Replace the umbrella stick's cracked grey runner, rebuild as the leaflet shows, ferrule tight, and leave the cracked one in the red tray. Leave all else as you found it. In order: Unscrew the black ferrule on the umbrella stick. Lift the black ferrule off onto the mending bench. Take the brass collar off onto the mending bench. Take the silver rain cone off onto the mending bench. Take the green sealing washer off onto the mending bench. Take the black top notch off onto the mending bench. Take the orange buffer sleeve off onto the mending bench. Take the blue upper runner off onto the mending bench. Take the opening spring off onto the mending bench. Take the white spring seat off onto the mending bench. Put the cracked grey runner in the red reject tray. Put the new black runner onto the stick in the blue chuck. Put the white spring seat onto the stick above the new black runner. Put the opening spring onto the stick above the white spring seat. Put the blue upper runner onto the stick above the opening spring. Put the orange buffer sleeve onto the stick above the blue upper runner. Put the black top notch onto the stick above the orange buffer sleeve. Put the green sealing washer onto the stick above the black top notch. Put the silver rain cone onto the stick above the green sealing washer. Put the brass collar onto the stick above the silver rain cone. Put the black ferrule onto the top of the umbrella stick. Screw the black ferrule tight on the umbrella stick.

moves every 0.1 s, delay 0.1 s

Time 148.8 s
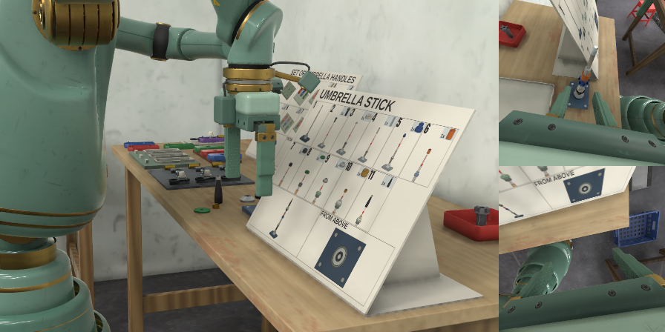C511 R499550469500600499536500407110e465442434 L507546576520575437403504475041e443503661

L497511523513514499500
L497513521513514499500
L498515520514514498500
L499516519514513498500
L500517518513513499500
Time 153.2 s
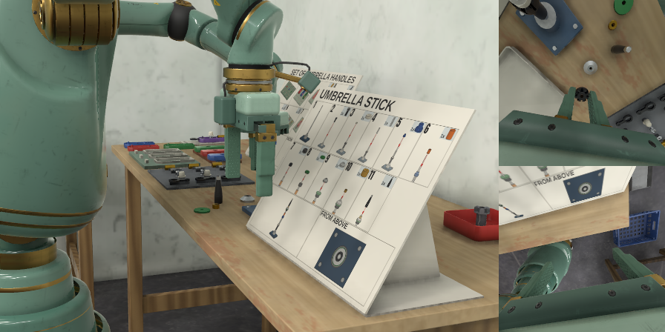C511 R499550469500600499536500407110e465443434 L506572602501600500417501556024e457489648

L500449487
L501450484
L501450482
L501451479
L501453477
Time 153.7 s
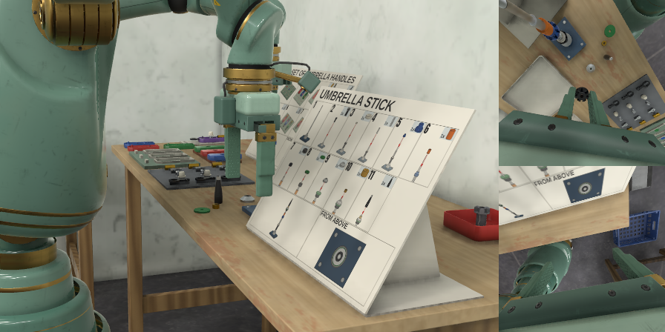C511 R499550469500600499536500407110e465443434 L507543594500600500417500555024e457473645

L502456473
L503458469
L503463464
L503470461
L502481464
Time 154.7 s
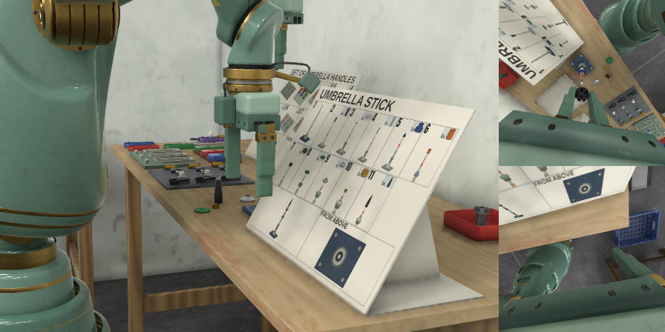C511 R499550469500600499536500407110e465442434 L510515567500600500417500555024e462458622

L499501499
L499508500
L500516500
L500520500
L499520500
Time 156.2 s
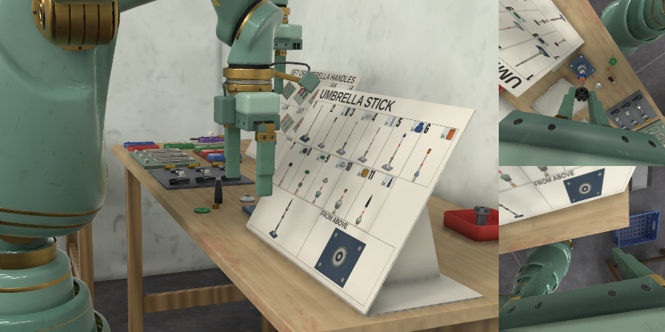C511 R499550469500600499536500407110e465442434 L509528567500600500417500555024e465465623

L500517499
L499509500
hold
L500500500
hold
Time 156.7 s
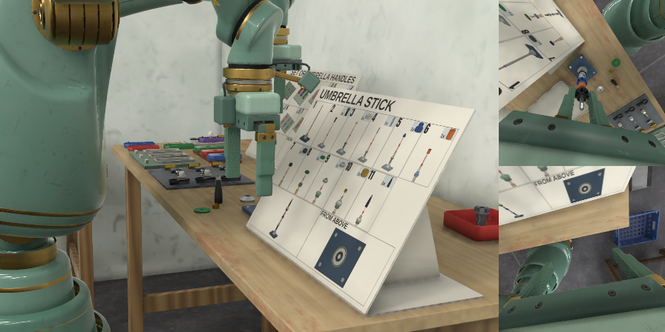C511 R499550469500600499536500407110e465442434 L510536567500600500417500555024e466470624

L500500500500500500525
hold
hold
hold
L499497499
L499489500
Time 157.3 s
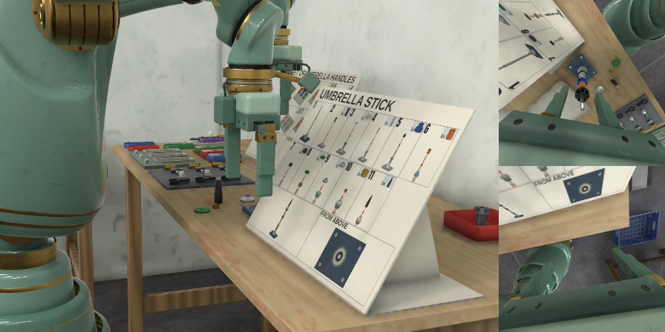C511 R499550469500600499536500407110e465443434 L510537567500600500417500555049e466470624

L499479500
L499469500
L497465500
L487472502
L475485505
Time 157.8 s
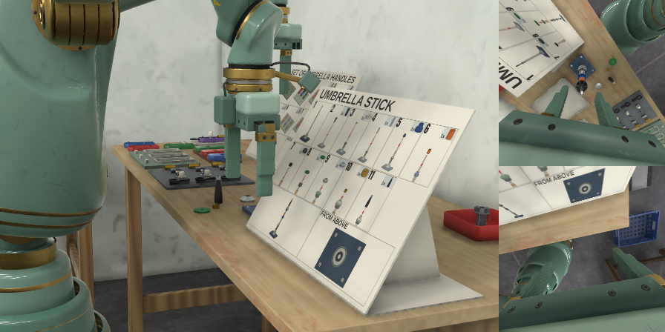C511 R499550469500600499536500407110e465442434 L509525567500600500417500555049e464463623

L462499507
L455511508
L457526508
L464537506
L471545504
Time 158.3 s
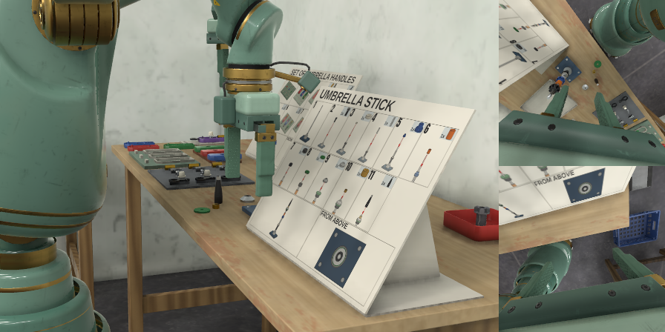C511 R499550469500600500536500407110e465443434 L491526570501600500417501555049e459461635

L477548504
L481550503
L485551503
L488552502
L490552501
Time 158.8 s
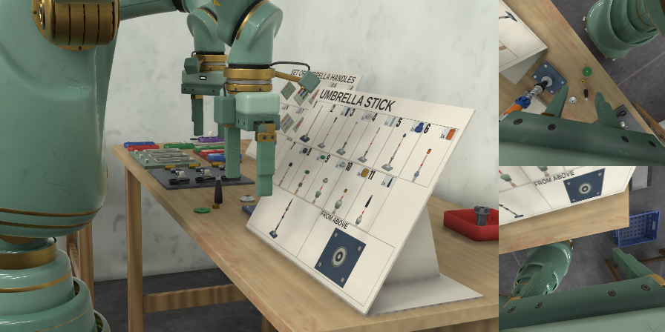C511 R499550469500600499536500407110e465442434 L479552572500600500417500555049e461475639

L493553501
L495551501
L497542501
L498531500
L499516500
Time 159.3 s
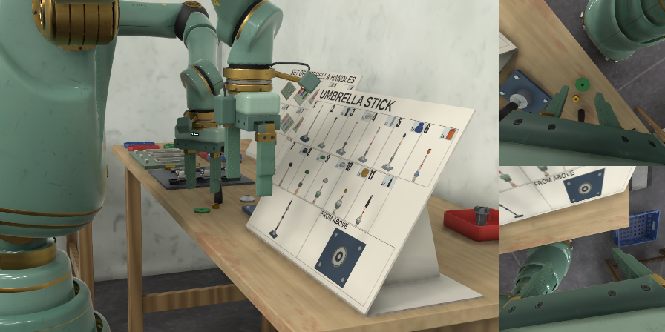C511 R499550469500600499536500407110e465442434 L476579572500600500417500556049e464492637

L499505500
hold
hold
L500505500
L500510500
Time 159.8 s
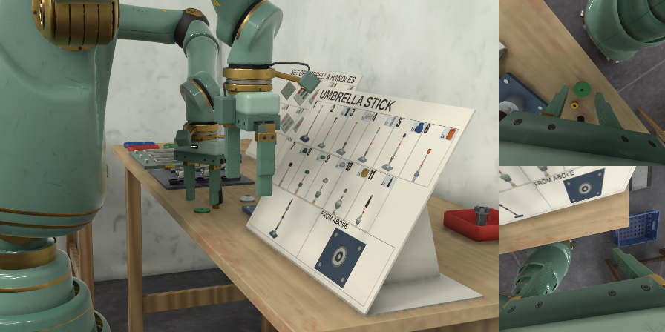C511 R499550469500600499536500407110e465442434 L475583572500600500417500556049e464495636

L499511500
L499508501
L499504500
hold
hold
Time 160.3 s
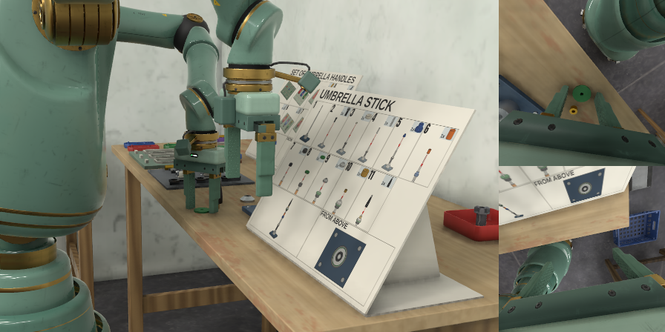C511 R499550469500600499536500407110e465443434 L475588572500600500417500556049e464498635

hold
L500499500500500500475
hold
hold
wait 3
L500491500
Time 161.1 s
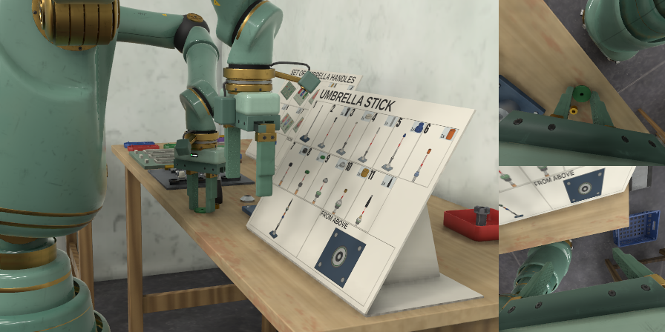C511 R499550469500600499536500407110e465442434 L475588572500600500417500556032e464498635

L500480500
L501466500e498481506
L502456500
L504450499
L507448499
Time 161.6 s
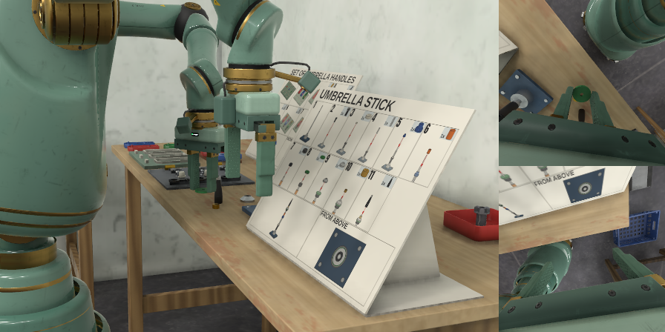C511 R499550469500600499536500407110e465442434 L476575572501600500417501555032e463490638

L509447498
L511447498
L513448497
L516449497
L519450496
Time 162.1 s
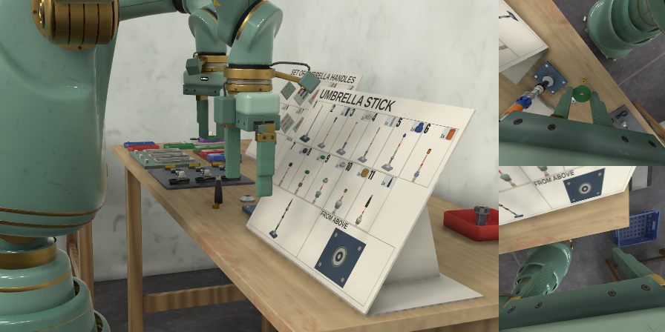C511 R499550469500600499536500407110e465442434 L481550572500600500417500555032e461473638

L521451496
L525453495
L528455495
L533460494
L537466493
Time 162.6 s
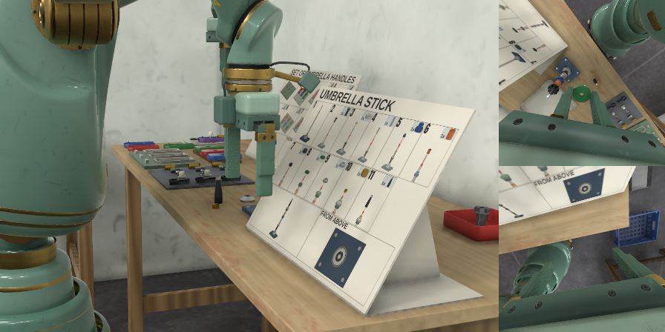C511 R499550469500600499536500407110e465442434 L494522569500600500417500555032e459459632

L535479494
L528491496
L516498498
hold
L500500500
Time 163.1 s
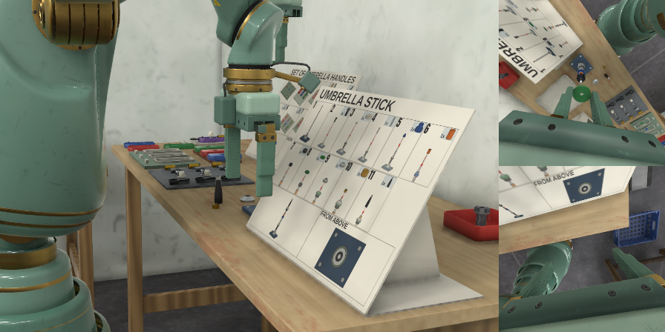C511 R499550469500600499536500407110e465442434 L509512567499600500417499555032e461455621

hold
L500502500
L500515500
L500528500
L500529501
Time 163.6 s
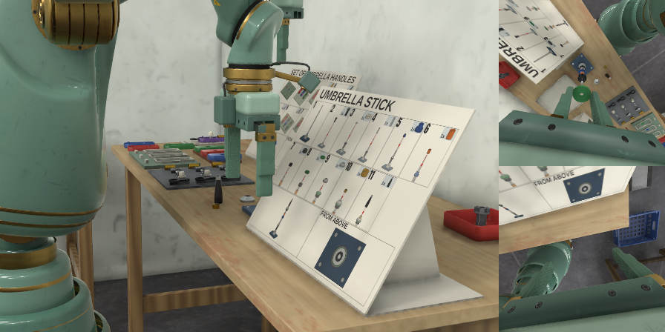C511 R499550469500600499536500407110e465442434 L510513567500600500417500555032e462457621

L499523500
L499517500
L499512500
L500506500
hold
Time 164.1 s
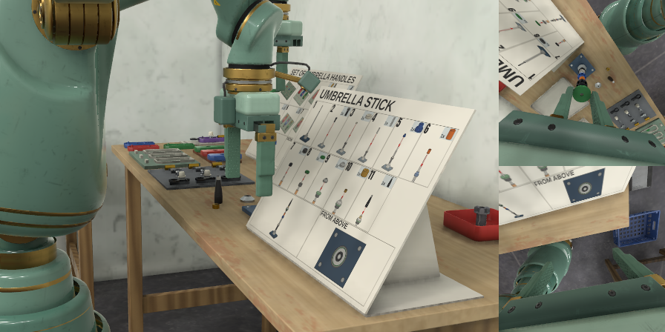C511 R499550469500600499536500407110e465442434 L510526567500600500417500555032e464463623

hold
L499499500
L499501500
L499509500
L500518500
L500518500
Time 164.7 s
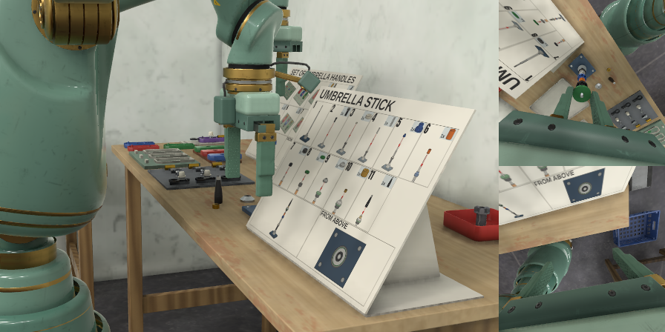C511 R499550469500600499536500407110e465442434 L509529567500600500417500555032e464464623

L500513500
L499506500
L499502500
hold
hold
L500500500500500500516
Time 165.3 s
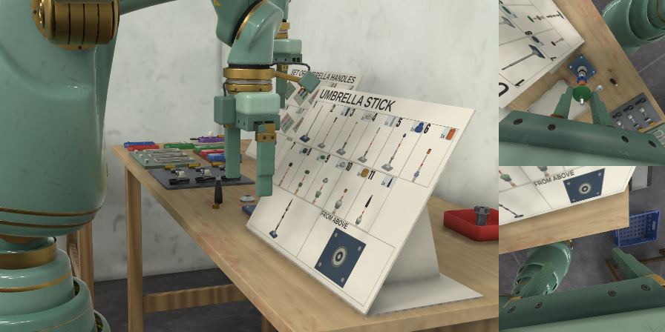C511 R499550469500600499536500407110e465442434 L510534567500600500417500555032e465467623

hold
hold
L499500500
L499495500
L499487500
L500478500
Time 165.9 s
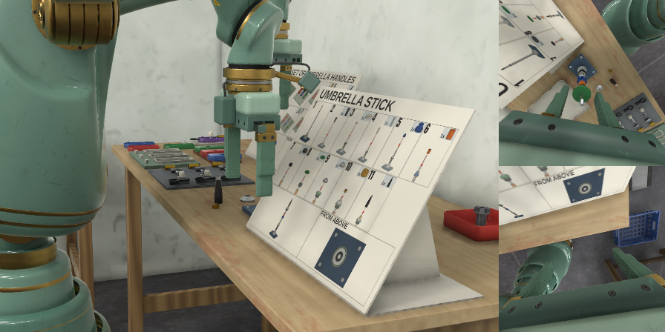C511 R499550469500600499536500407110e465442434 L510533567500600500417500555048e465467623

L500471500
L497473506
L492481517
L489493530
L485505540
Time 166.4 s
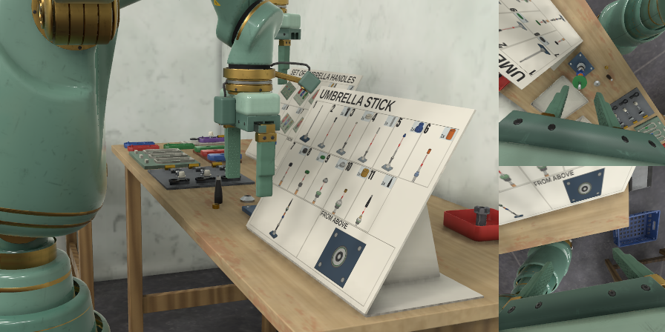C511 R499551469500600500536500407110e465442434 L508522570500600500417500555048e462460626

L485519540
L487532534
L490542527
L492546520
L494548515
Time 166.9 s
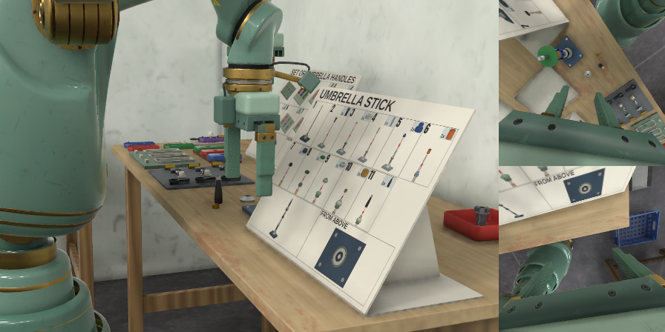C511 R499550469500600500536500407110e465442434 L502534588500600500417500555048e456466643

L495549512
L496550509
L497551507
L498551505
L499551504
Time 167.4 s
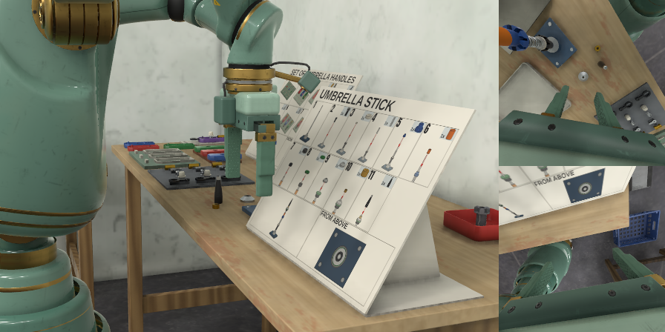C511 R499550469500600499536500407110e465442434 L499560594500600500417500555048e457481648

L499546502
L499536501
L499522500
L499509500
hold
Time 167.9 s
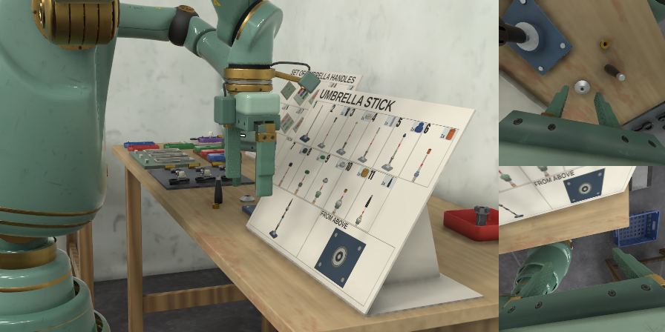C511 R499550469500600499536500407110e465442434 L499581595500600500417500556048e458494646

L500499500
hold
L500503500
L500510500
L499513500
L499512500
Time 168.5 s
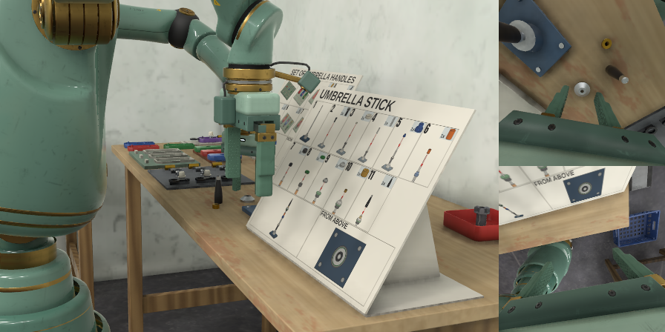C511 R499550469500600499536500407110e465442434 L499584595500600500417500556048e459495646

L499507500
L500503500
hold
hold
hold
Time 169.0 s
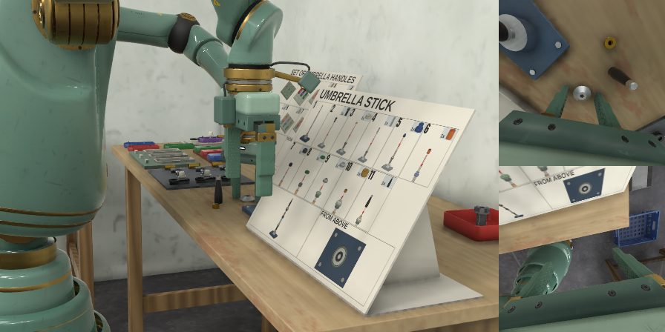C511 R499550469500600499536500407110e465442434 L499588595500600500417500556048e459498645

L499499500500500500474
hold
hold
hold
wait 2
L500490499
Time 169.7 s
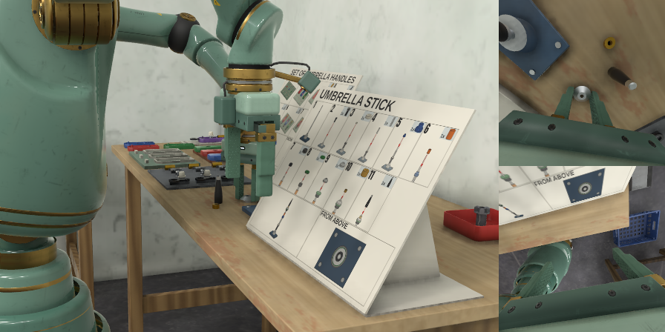C511 R499550469500600499536500407110e465442434 L498587595500600500417500556031e459498645

L500478499
L500463498
L500453497e497474506
L501446495
L502444493
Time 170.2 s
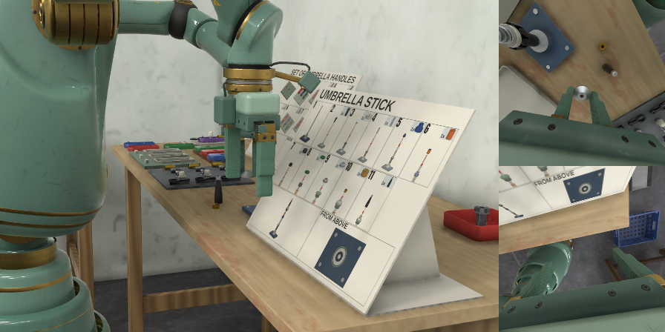C511 R499550469500600499536500407110e465442434 L499571594501600500417500556031e458489647

L503442491
L504443489
L505444486
L506445482
L507447478
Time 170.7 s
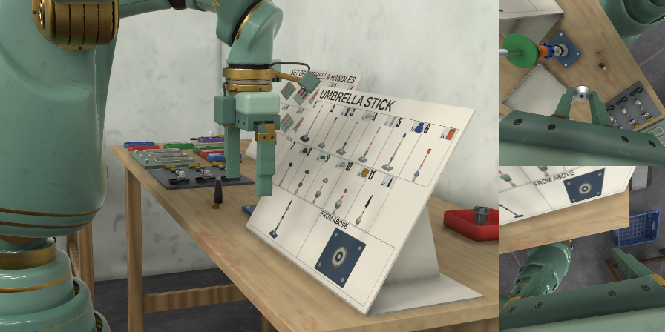C511 R499550469500600499536500407110e465442434 L501541588500600500417500555031e457472645

L509451473
L512460466
L514471461
L513488466
L510502475
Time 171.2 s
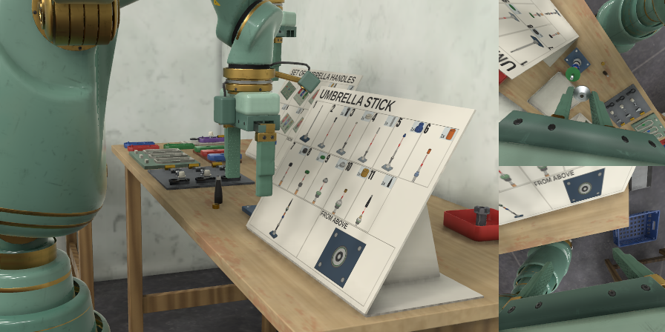C511 R499550469500600499536500407110e465442434 L508520572499600500417499555031e461460629

L505509487
L502511496
L500511500
L499510500
L499506500
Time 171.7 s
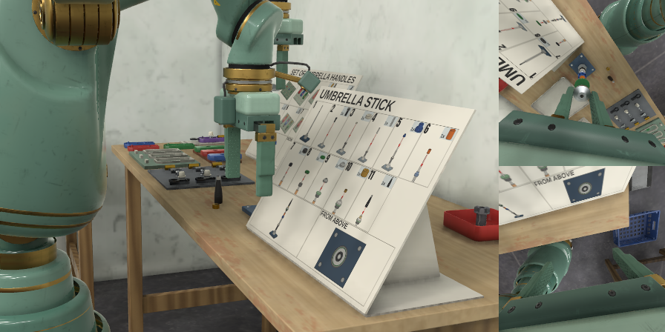C511 R499550469500600499536500407110e465442434 L510525567500600500417500555031e464463623

hold
hold
hold
L500508500
L500516500
L499517500
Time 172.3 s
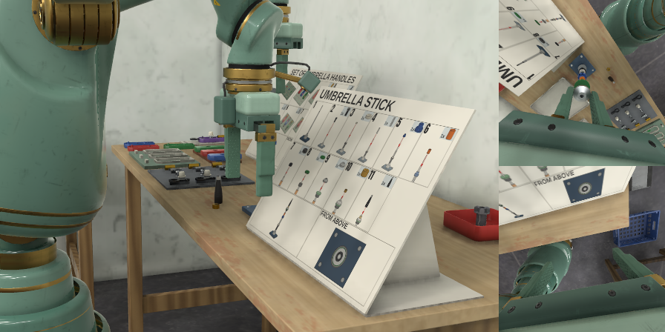C511 R499550469500600499536500407110e465442434 L510527567500600500417500555031e464464623

L500512500
L500505500
hold
hold
L499501500500500500516
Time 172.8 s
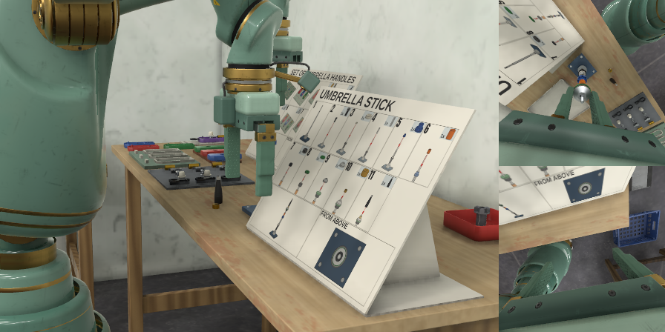C511 R499550469500600499536500407110e465442434 L510533567500600500417500555031e465467623

hold
hold
L500499500
L500497500
L499491500
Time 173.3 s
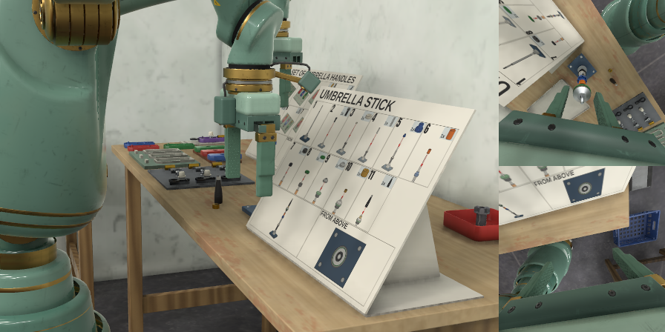C511 R499550469500600499536500407110e465443434 L510533567500600500417500555047e465467623

L499484500
L499477500
L498475501
L488478505
L476486510
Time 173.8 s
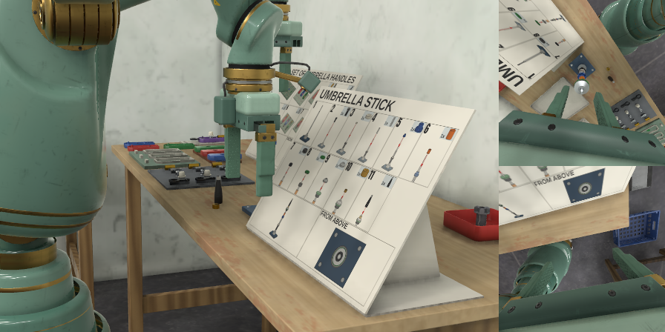C511 R499550469500600499536500407110e465442434 L509524567500600500417500555047e464462623

L465496516
L458507519
L461522518
L468537514
L477547510
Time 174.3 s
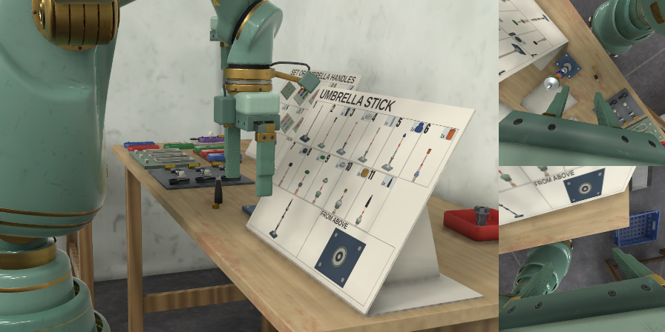C511 R499550469500600500536500407110e465443434 L494523574501600500417501555047e457460637

L483550507
L488551505
L491552504
L493553503
L495552502
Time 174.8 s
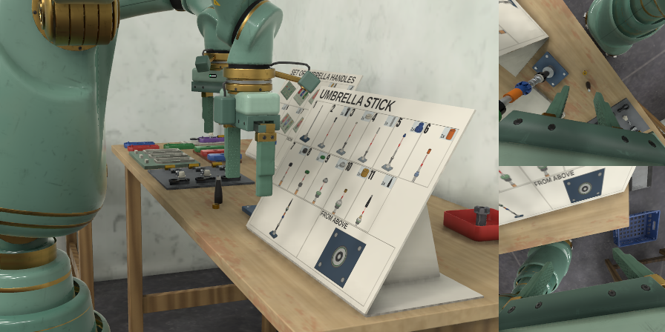C511 R499550469500600499536500407110e465442434 L484549578500600500417500555047e459475643

L497552501
L498551500
L499542500
L499531500
L500516500
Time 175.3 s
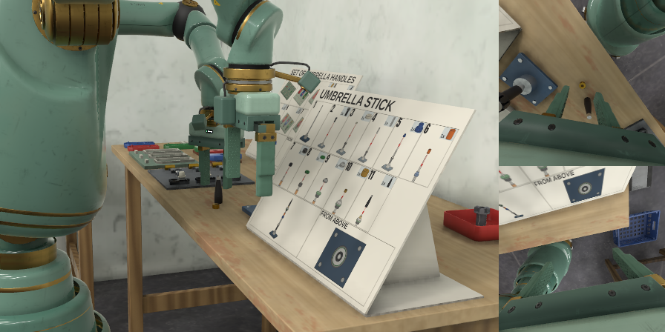C511 R499550469500600499536500407110e465442434 L482578579499600500417499555047e462491641

L500505501
hold
hold
L499505500
L499511500
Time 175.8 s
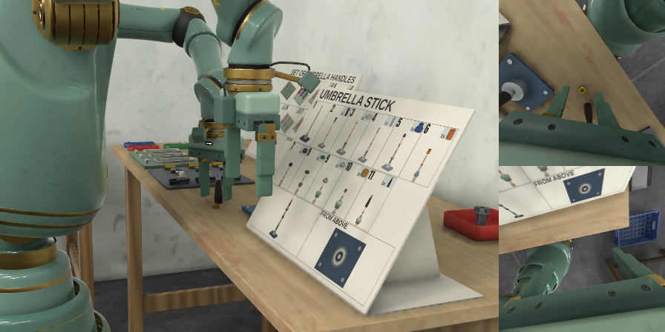C511 R499550469500600499536500407110e465442434 L482583579500600500417500556047e462494640

L499511500
L500508500
hold
hold
hold
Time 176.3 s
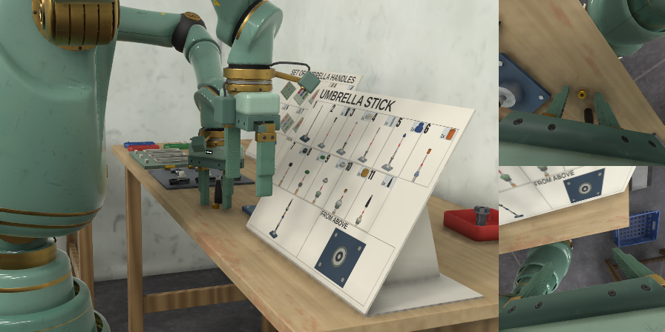C511 R499550469500600499536500407110e465443434 L482587579500600500417500556047e462497640

L499500501500500500462
hold
L500500500
hold
hold
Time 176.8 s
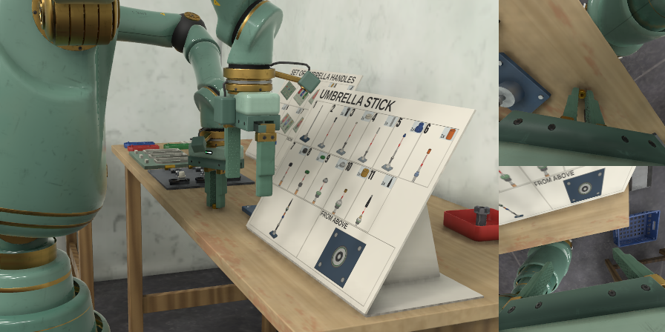C511 R499550469500600499536500407110e465442434 L482587579500600500417500556014e462497640

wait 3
L499490500e499497502
L500478500
L501463499
L502453498
L504446497
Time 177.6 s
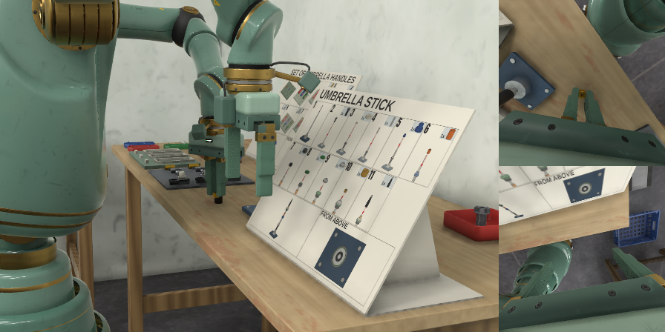C511 R499550469500600499536500407110e465442434 L482581579500600500417500556014e461492641

L506444497
L508443496
L510443495
L513444493
L516446492
